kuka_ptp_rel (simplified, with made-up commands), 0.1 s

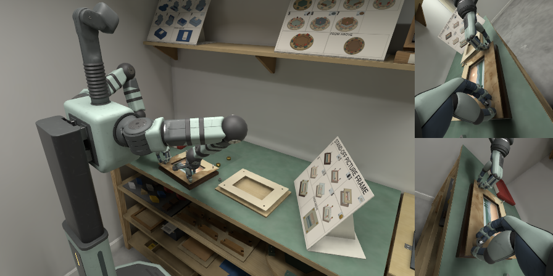R joints 104 51 35 133 10 26 -90, 352 -129 912, 0 0 -100, 59 80 0, 16, tips 12 23 104, 20 52 106, 6 51 105, -8 34 56. L joints 116 17 13 128 -17 23 -79, 367 87 912, 1 1 -100, -48 88 1, 14, tips 12 -25 105, 20 -52 106, 5 -52 106, -8 -34 55. Torso joints 826. Base. Camera -343 -886 1617, 66 61 -43, 68 -74 -1

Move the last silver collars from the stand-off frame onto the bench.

R: GRIP(0.0)
R: SET_thumb({thumb_x 0.1, thumb_y 1.7, thumb_z 0.0})
R: SET_index({index_x 0.0, index_y -0.9, index_z 0.0})
L: GRIP(0.0)
